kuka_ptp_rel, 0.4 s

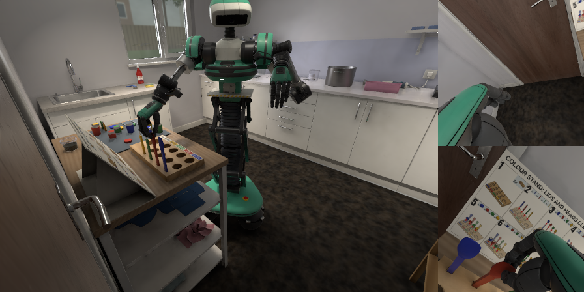R joints 50 24 -41 81 10 -89 62, 622 -212 1026, 6 -3 -100, 83 -55 7, 1, tips 16 38 124, 23 54 125, 8 54 125, -10 43 56, -22 42 51. L joints 19 40 0 132 39 -104 27, 418 267 1128, 0 0 -100, -100 0 0, 96, tips 15 12 123, 21 -106 124, 4 -106 125, -13 -107 122, -28 -104 102. Torso joints 376. Base. Camera 1271 239 1347, -86 -22 -46, -23 97 -3

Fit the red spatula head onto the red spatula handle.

R: PTP_REL {A1 -0.22, A2 -0.15, A3 -0.09, A4 -0.50, A5 -0.18, A6 0.56, A7 0.12}
R: GRIP(0.0)
L: PTP_REL {A1 0.20, A2 -0.03, A3 -0.19, A4 -0.17, A5 -0.05, A6 -0.01, A7 0.00}
